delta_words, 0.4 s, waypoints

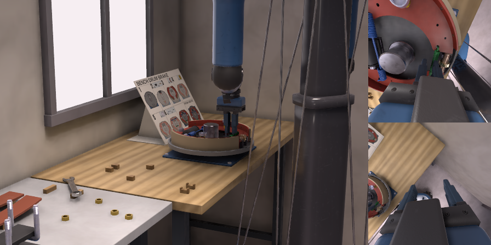R 522 320 2412, -18 90 39, 91 0 42, 69. L 172 535 2154, 1 100 0, 90 -1 -43, 17. Base. Camera 1412, 0 23 97, 100 0 0

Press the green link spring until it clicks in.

R left 1 away 3 tipaway 0 L down 1 tipleft 1 close 1 B500500500
